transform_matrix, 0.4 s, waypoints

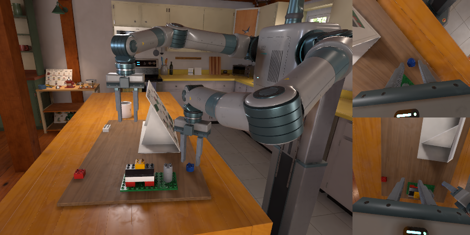R 725 46 1170, 0 0 -100, -99 12 0, 46. L 495 126 1014, 0 0 -100, -79 61 0, 49. Base. Camera 702 809 1430, -20 -93 -32, -98 20 3
right matrix: -0.118 -0.993 0.000 0.725 -0.993 0.118 -0.001 0.046 0.001 0.000 -1.000 1.170; gripper: 0.046
left matrix: -0.612 -0.791 0.001 0.495 -0.791 0.612 -0.002 0.126 0.001 -0.002 -1.000 1.014; gripper: 0.049
base: 0.000 0.000 0.000

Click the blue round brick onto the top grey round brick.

right matrix: -0.118 -0.993 0.000 0.725 -0.993 0.118 -0.001 0.046 0.000 0.000 -1.000 1.170
left matrix: -0.617 -0.787 0.001 0.495 -0.787 0.616 -0.003 0.125 0.002 -0.003 -1.000 0.992
